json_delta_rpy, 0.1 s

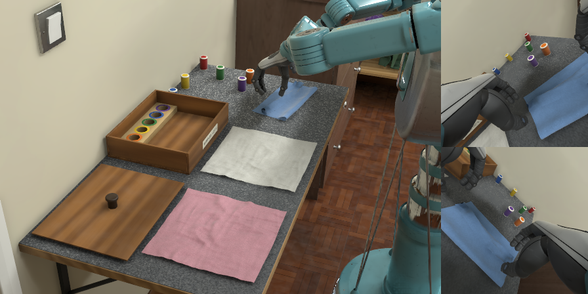R 458 -232 82, -7 -1 -100, 100 -7 -7, 40, tips 15 19 125, 21 74 126, 4 75 125. L 505 -44 86, -6 -1 -100, -100 7 6, 40, tips 15 -19 124, 21 -74 125, 4 -74 126. Base. Camera 101 1450 845, 30 -79 -53, -93 -36 1

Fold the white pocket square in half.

{"right": {"position": {"x": -4.8, "y": 6.1, "z": 3.8}, "rotation": {"roll": 0.0, "pitch": -0.8, "yaw": 0.7}, "grip": 0.43}, "left": {"position": {"x": -6.5, "y": 8.4, "z": 2.9}, "rotation": {"roll": -0.1, "pitch": -0.9, "yaw": 1.2}, "grip": 0.41}}
